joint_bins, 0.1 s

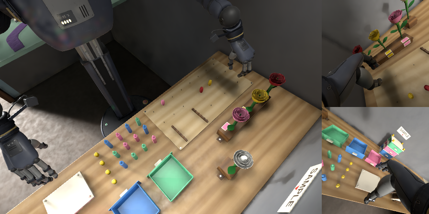R joints 43 82 -63 133 -141 59 -117, 430 -310 214, 0 0 -100, 100 0 0, 96, tips 15 -12 123, 21 106 124, 4 106 125, -13 107 122, -28 104 102. L joints -12 62 5 103 50 -53 20, 474 482 149, 1 0 -100, -99 -11 -1, 37, tips 15 -21 124, 24 -73 125, 7 -73 126, -10 -40 66, -21 -39 59. Torso joints 820. Base. Camera 772 -31 742, -48 21 -85, 53 84 -10

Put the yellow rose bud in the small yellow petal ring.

128 128 128 128 128 128 128 255 128 128 128 128 128 128 128 128 128 128 128 128 128 128 128 114 122 133 136 118 132 133 98 128 128 128 128 128 128 128 128 128 128 128 128 128 128 128 128 128 128 128
